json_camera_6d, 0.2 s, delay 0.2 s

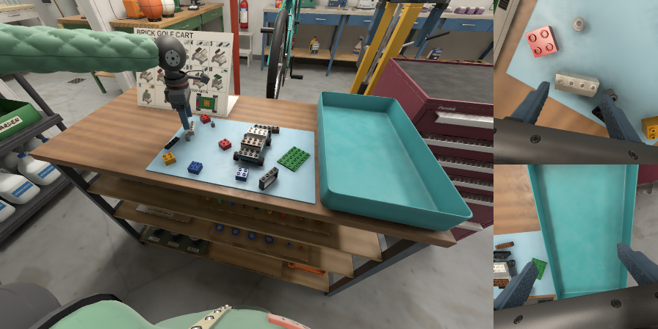R 377 -319 470, 0 69 72, 99 8 -8, 110. L -212 -161 657, 0 69 72, 11 72 -69, 71. Camera 416, 0 -69 -72
{"right": {"position": [0.377, -0.319, 0.470], "rotation": [0.113, -0.715, 0.690, 0.994, 0.080, -0.080], "gripper": 0.110}, "left": {"position": [-0.212, -0.161, 0.657], "rotation": [0.994, -0.084, 0.074, 0.112, 0.719, -0.686], "gripper": 0.071}}

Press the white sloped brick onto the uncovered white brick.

{"right": {"position": [0.377, -0.319, 0.470], "rotation": [0.113, -0.716, 0.689, 0.994, 0.080, -0.080], "gripper": 0.110}, "left": {"position": [-0.210, -0.161, 0.657], "rotation": [0.994, -0.085, 0.074, 0.112, 0.719, -0.686], "gripper": 0.074}}
